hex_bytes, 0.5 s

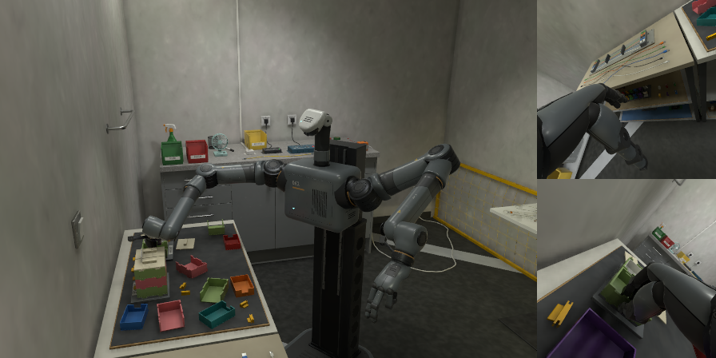R -497 804 1580, -3 98 18, -30 -18 94, 1, tips 17 37 123, 24 56 125, 6 54 125, -14 43 57. L 321 706 1032, 0 100 0, 72 0 70, 96, tips 17 13 122, 29 -106 123, 6 -107 125, -13 -40 67. Base. Camera 1681, 0 29 96, 100 1 0

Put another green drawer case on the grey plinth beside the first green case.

800800800800800800CE280178680380F87480280087A8007FF7F0845800800800800800800000800800800800800800800800800800800800800800800
